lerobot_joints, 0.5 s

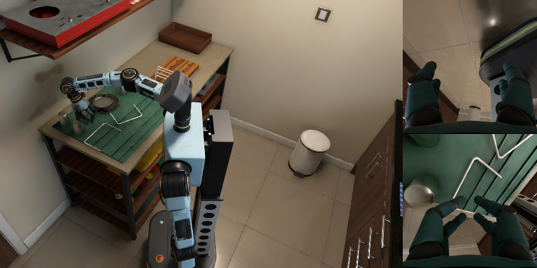R joints 92 39 -101 50 -73 101 11, 530 -342 967, -33 9 -94, -94 0 33, 13, tips 19 -15 131, 19 15 131, -19 15 131, -19 -14 131. L joints -13 33 -75 43 -123 17 -21, -64 328 450, -31 -5 -95, 70 -68 -19, 112, tips 19 66 131, 19 -66 131, -19 -66 131, -19 66 131. Torso joints 715. Base. Camera 97 857 2128, -10 -69 -72, -99 5 10
{"right_j1.pos": 92.1, "right_j2.pos": 39.5, "right_j3.pos": -101.4, "right_j4.pos": 50.4, "right_j5.pos": -73.4, "right_j6.pos": 101.2, "right_j7.pos": 11.3, "right_grip.pos": 12, "right_thumb_x.pos": 18.6, "right_thumb_y.pos": -14.8, "right_thumb_z.pos": 131.0, "right_index_x.pos": 18.6, "right_index_y.pos": 14.9, "right_index_z.pos": 130.9, "right_middle_x.pos": -18.6, "right_middle_y.pos": 14.6, "right_middle_z.pos": 131.2, "right_ring_x.pos": -18.6, "right_ring_y.pos": -14.5, "right_ring_z.pos": 131.0, "left_j1.pos": -12.5, "left_j2.pos": 32.7, "left_j3.pos": -75.4, "left_j4.pos": 42.9, "left_j5.pos": -122.7, "left_j6.pos": 16.7, "left_j7.pos": -21.2, "left_grip.pos": 100, "left_thumb_x.pos": 18.6, "left_thumb_y.pos": 66.1, "left_thumb_z.pos": 131.0, "left_index_x.pos": 18.6, "left_index_y.pos": -66.1, "left_index_z.pos": 131.0, "left_middle_x.pos": -18.6, "left_middle_y.pos": -66.1, "left_middle_z.pos": 131.0, "left_ring_x.pos": -18.6, "left_ring_y.pos": 66.1, "left_ring_z.pos": 131.0, "t1.pos": 715.2, "forward.pos": 0.0, "left.pos": 0.0, "turn_left.pos": 0.0}

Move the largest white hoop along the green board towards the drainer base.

{"right_j1.pos": 93.9, "right_j2.pos": 46.0, "right_j3.pos": -104.0, "right_j4.pos": 54.7, "right_j5.pos": -69.4, "right_j6.pos": 98.8, "right_j7.pos": 33.3, "right_grip.pos": 12, "right_thumb_x.pos": 18.6, "right_thumb_y.pos": -14.9, "right_thumb_z.pos": 130.8, "right_index_x.pos": 18.6, "right_index_y.pos": 15.2, "right_index_z.pos": 130.9, "right_middle_x.pos": -18.6, "right_middle_y.pos": 14.6, "right_middle_z.pos": 131.0, "right_ring_x.pos": -18.6, "right_ring_y.pos": -14.6, "right_ring_z.pos": 130.8, "left_j1.pos": -12.4, "left_j2.pos": 32.4, "left_j3.pos": -75.5, "left_j4.pos": 42.4, "left_j5.pos": -122.0, "left_j6.pos": 16.6, "left_j7.pos": -21.9, "left_grip.pos": 100, "left_thumb_x.pos": 18.6, "left_thumb_y.pos": 66.1, "left_thumb_z.pos": 131.0, "left_index_x.pos": 18.6, "left_index_y.pos": -66.2, "left_index_z.pos": 131.0, "left_middle_x.pos": -18.6, "left_middle_y.pos": -66.2, "left_middle_z.pos": 131.0, "left_ring_x.pos": -18.6, "left_ring_y.pos": 66.2, "left_ring_z.pos": 131.0, "t1.pos": 715.9, "forward.pos": -0.1, "left.pos": -0.1, "turn_left.pos": 0.0}
